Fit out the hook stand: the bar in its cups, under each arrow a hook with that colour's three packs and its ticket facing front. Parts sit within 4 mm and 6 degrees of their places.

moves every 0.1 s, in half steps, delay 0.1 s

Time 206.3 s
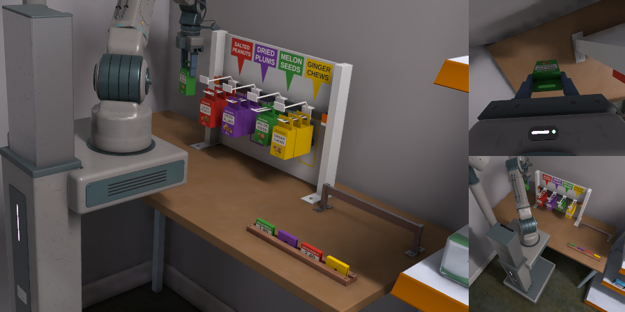C521 R471620749500600500552500414053e444531674

R473502394498494502500
R479500390498494502500
R489500390496494502500
R501500392496494502500
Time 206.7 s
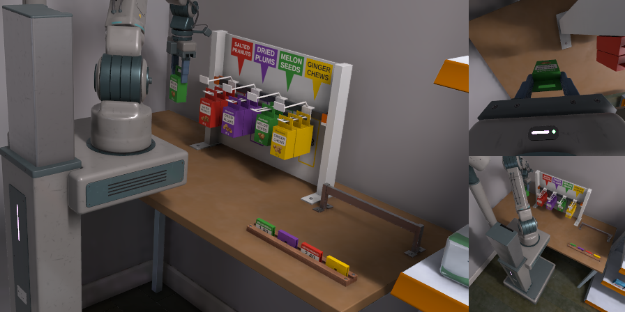C521 R466620726498600499556500417053e440516660

R511502392498494502500
R523500394498494502500
R531500396498494500500
R543502401498494500500
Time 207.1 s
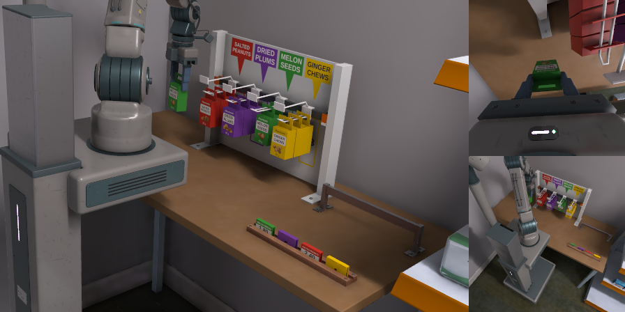C521 R469620703497600498559500420053e443506645

R549502403498494502500
R557500407498494502500
R561500411498494502500
R563502413496494502500
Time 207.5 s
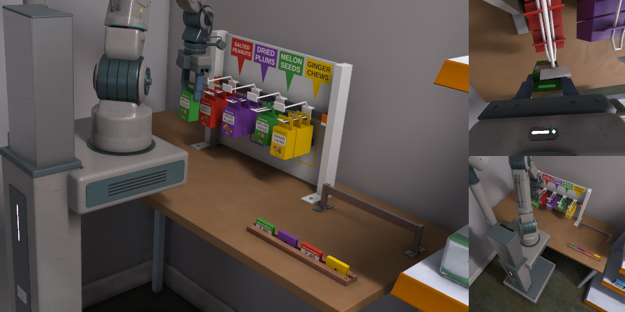C521 R482621681496600497564501423053e449500632

R563502413498494500500
R563502411498494500500
R563500411498494500500e516496478
R569502419498494502500
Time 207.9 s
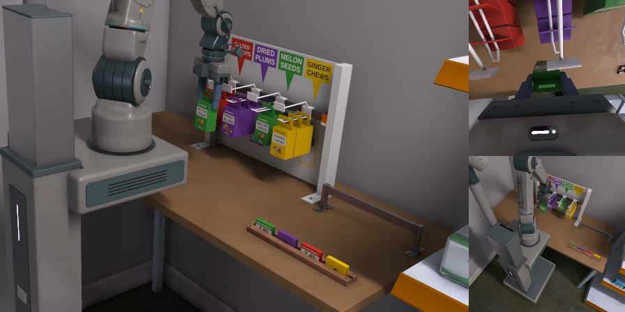C521 R496621661495600496567500426053e453498625

R575506429
R585512447498498500500
R584514465
R566512483
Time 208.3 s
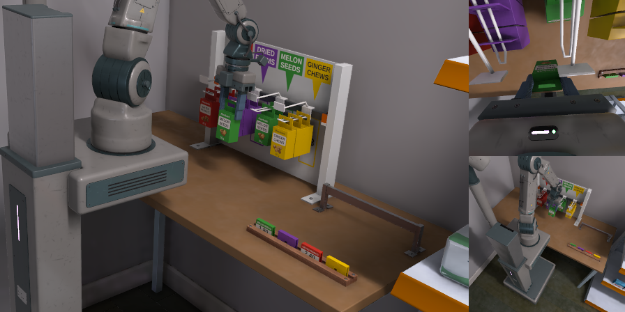C521 R513623649494600495569500427053e461500628

R542508495500498500500
R520504500
R506502500500500498500
R500500500
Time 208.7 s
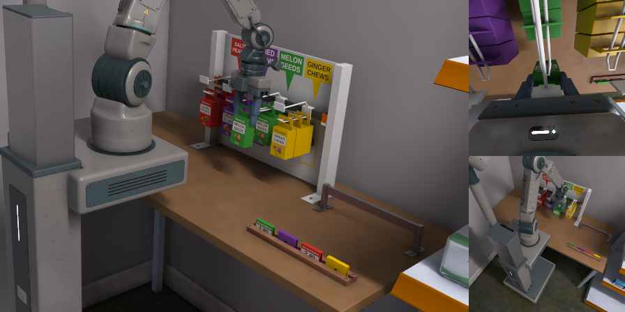C521 R518625649494600495569500428053e465502630

hold
hold
R506500506498500502500
R512500510494500506500
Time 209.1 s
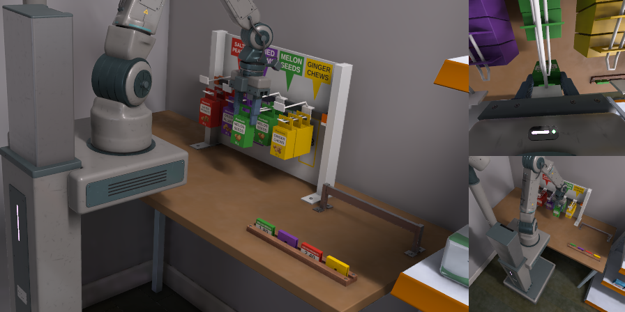C521 R519625649494600495569500428053e465502631

R518502516494500508500
R520504516494500506500
R518504516496500504500
R516506516
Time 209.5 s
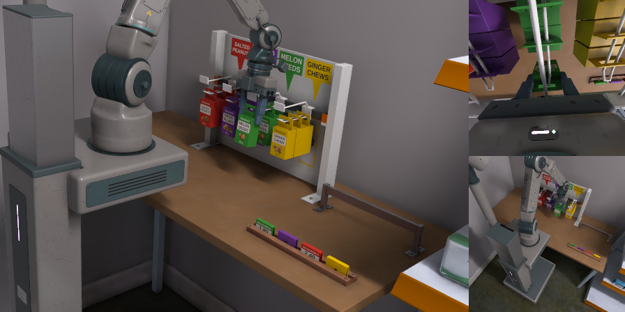C521 R522625652490599491569500428053e468505635

R516506516502500498500
R518504516506500494500
R516502516510500490500
R516502516512500488500
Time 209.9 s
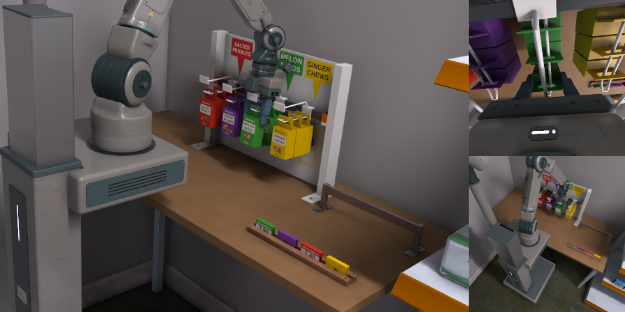C521 R526626656494600494569500428053e471507638

R512504512510500490500
R508504506508500492500
R504504502
hold
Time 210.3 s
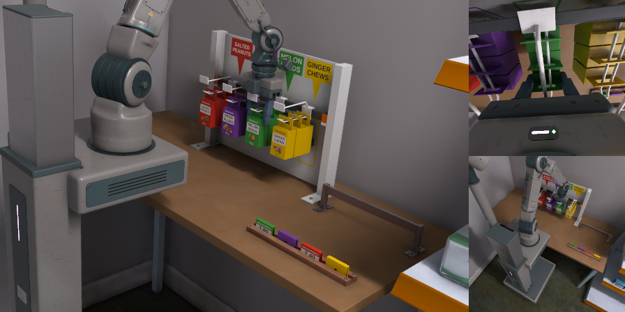C521 R528627658499600500569500428053e471506636

hold
hold
R500500500500500498519
hold
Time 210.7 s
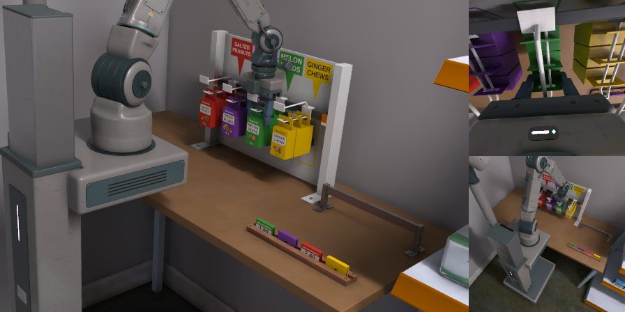C521 R528627658500600500569500428055e470506636

hold
hold
hold
hold
R496486498
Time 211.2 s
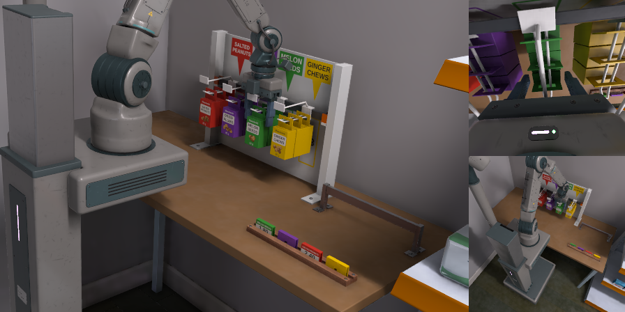C521 R528627658500600500569500428072e470506636

R490476492
R474474474
R459480456500500502490
R449488441
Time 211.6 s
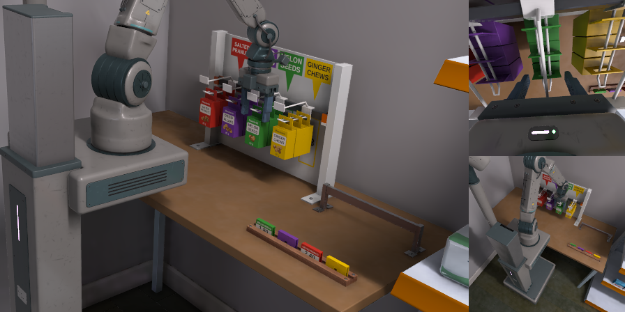C521 R523622653500600500569500428062e465502630

R451498429
R477512418
R507526410
R525536406
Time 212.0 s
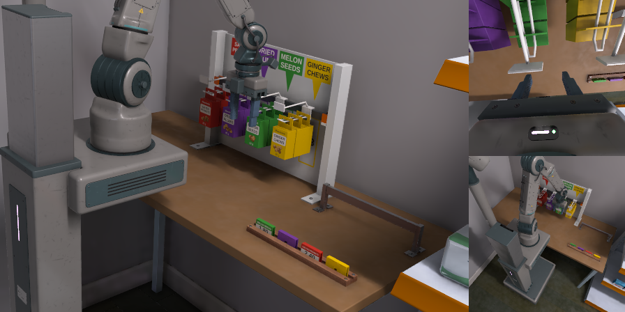C521 R517624638500600500569500428062e462499622

R529538406e544514501
R529538406e550516499
R527540404e558518491
R523542404
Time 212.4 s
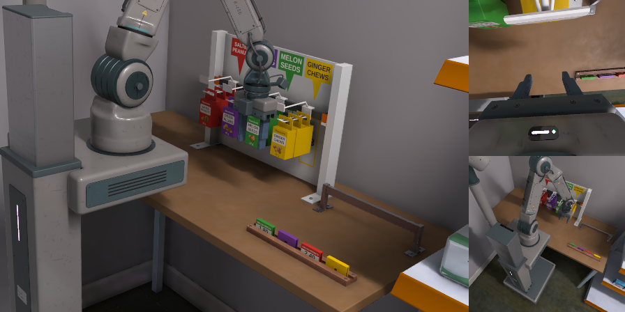C521 R523632618499600500569501428062e471501621

R523544404
R523544406
R525542406
R523542406
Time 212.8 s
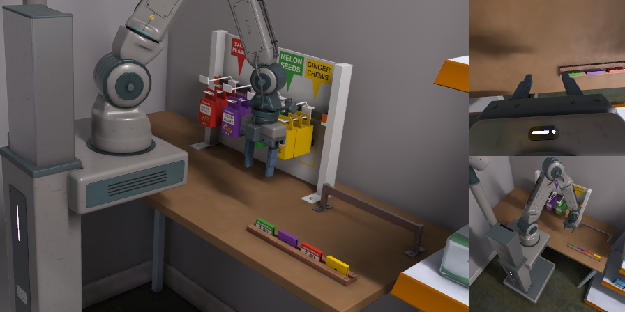C521 R528642597499600501569501428062e486506615

R523544408
R519550422
R515556440
R510550468
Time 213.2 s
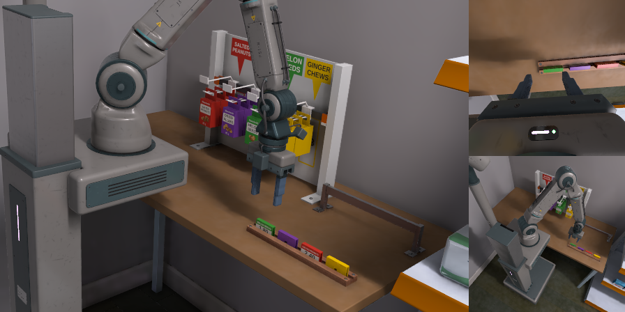C521 R533652579499600501569501428062e500513602

R504536488
R500518498
hold
hold
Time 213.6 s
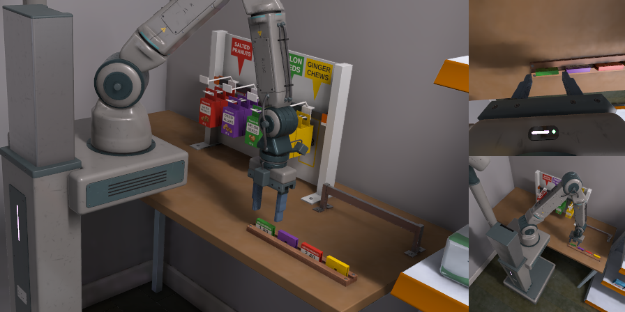C521 R534659576500600500569500428062e507519596

hold
hold
R500510500
R500520500500500498500
R500530500
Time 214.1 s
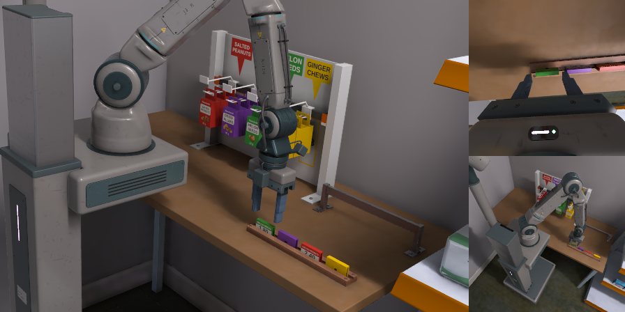C521 R534660576500600500569500428062e507519596

R500534498
R500532500
R500524500
R498512500
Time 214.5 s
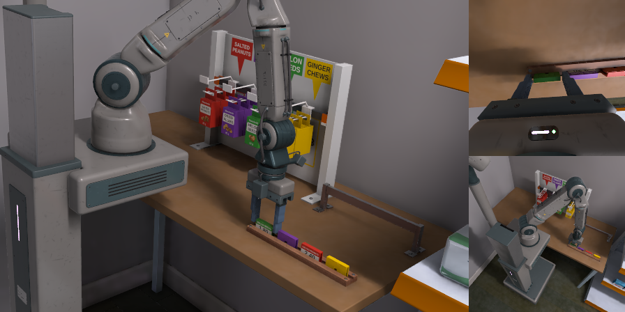C521 R534667576501600500569500428062e512525591

hold
R500500500
R500500500500498500490
hold
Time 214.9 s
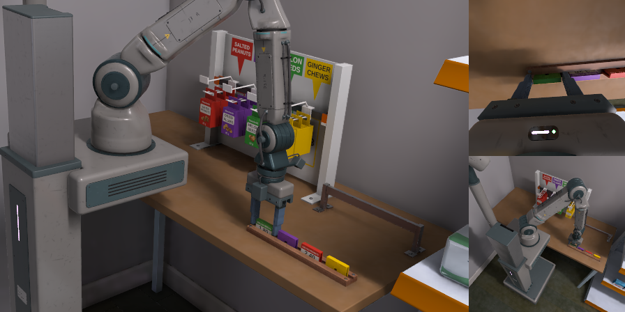C521 R534668576501600500570500428053e512525590

hold
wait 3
R500486500
R500468502e480476524
R498440508e463458542
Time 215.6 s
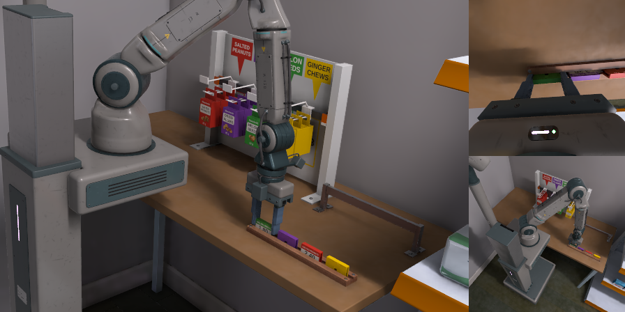C521 R534667576501600500570500429054e512524591

R496420518e443444553
R492414540502502498500e429440559
R487418562
R487422574502500498500
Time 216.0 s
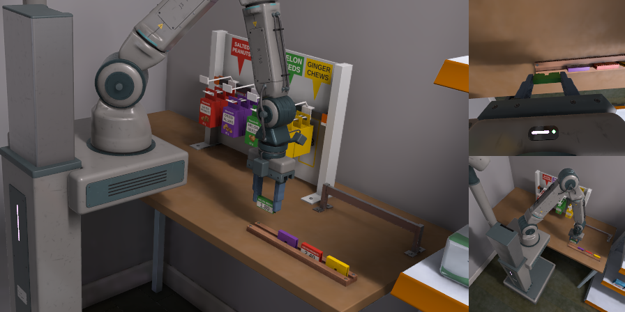C521 R532649582502600501569500428054e496510604

R485424576502500498500
R485426576502500498500
R485426576502500498500
R487426576502500498500
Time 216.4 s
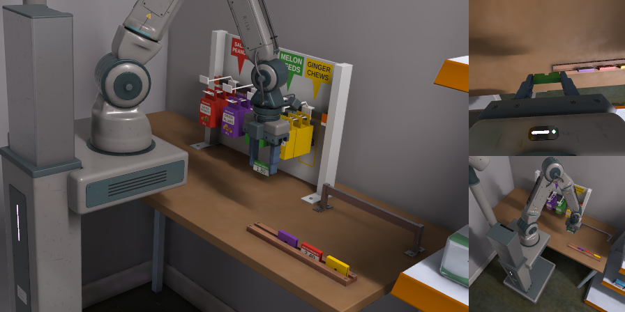C521 R529633599503600502570499428054e476501612

R485426576504500498500
R485424578
R485424578502500498500
R487426578502500498500
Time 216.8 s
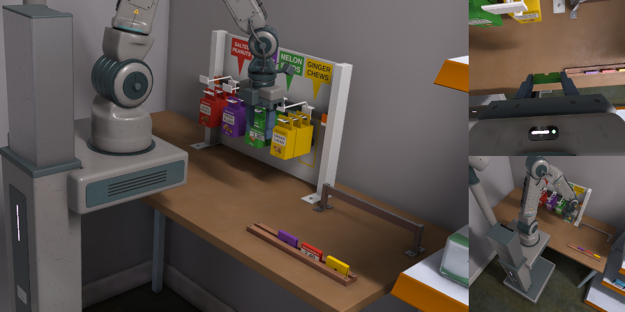C521 R526618613505600504570499428054e462496609

R485428578504500500500
R487438586504500500500
R487452592
R491474596
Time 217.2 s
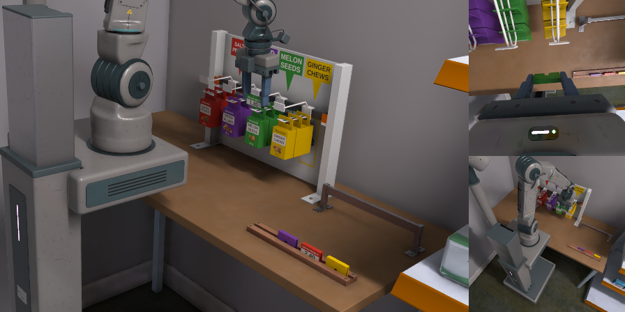C521 R522602633506600505570499428054e451494603

R495492592
R497504570
R499506544
R498502520502500498500
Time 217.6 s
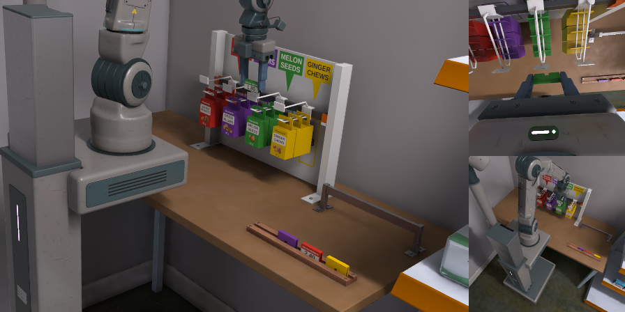C521 R521600649506600505569499428054e453495608

R500500506
hold
hold
hold
R504506498
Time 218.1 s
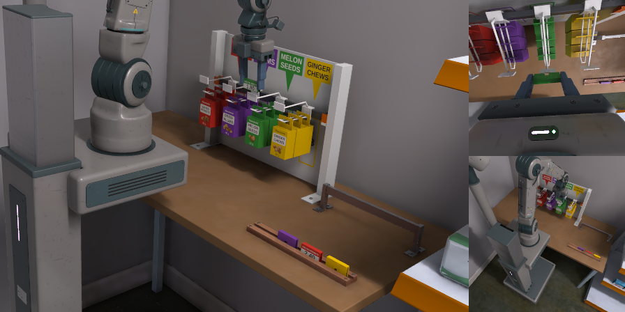C521 R521600651507600506569499428054e454495609

R506514500
R504516500500502502500
R502516500
R500518500500500500500
